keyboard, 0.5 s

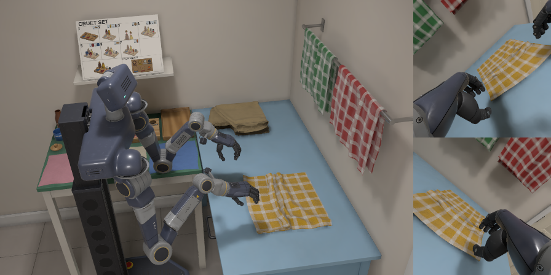R 115 1214 1292, 37 93 9, 90 -38 21, 40, tips 15 19 124, 21 75 125, 4 74 125, -13 75 122, -27 77 109. L 52 1185 1547, 14 99 -1, -99 14 4, 41, tips 15 -19 124, 21 -74 125, 4 -75 125, -13 -74 122, -27 -77 110. Base. Camera 2117, -3 57 82, 100 4 0

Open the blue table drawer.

R> x1 B -138 -16 -0.2
